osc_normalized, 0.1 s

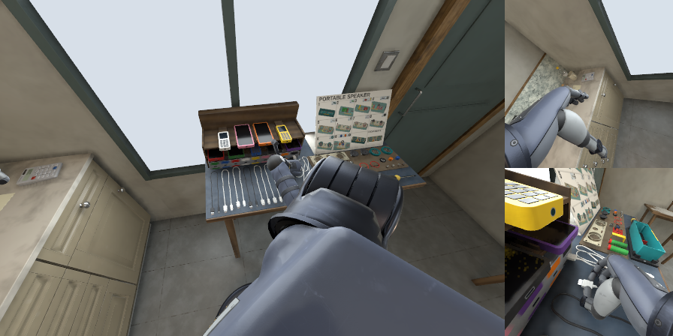R 296 -635 3, 28 -32 -91, -69 -72 4, 4, tips 19 34 106, 18 61 108, 6 44 63, -10 41 57, -21 40 52. L 608 60 454, 0 0 -100, -100 0 0, 96, tips 15 12 123, 21 -106 124, 4 -106 125, -13 -107 122, -28 -104 102. Base. Head -53 50. Camera 97 -61 691, 39 -51 -76, -79 -61 0

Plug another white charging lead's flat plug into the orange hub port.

[0.005, 0.004, 0.012, 0.000, 0.000, 0.000, 1.00, 0.000, 0.000, 0.000, 0.000, 0.000, 0.000, 0.000, 0.000, 0.000, 0.000, 0.000, 0.000, 0.000, 0.000, 0.000, 0.000, 0.000, 0.000, 0.000, 0.000, 0.000, -1.00, 0.000, 0.000, 0.000, 0.000, 0.000, 0.000, 0.000, 0.000, 0.000, 0.000, 0.000, 0.000, 0.000, 0.000, 0.000, 0.000, 0.000, 0.000, 0.000, 0.000]
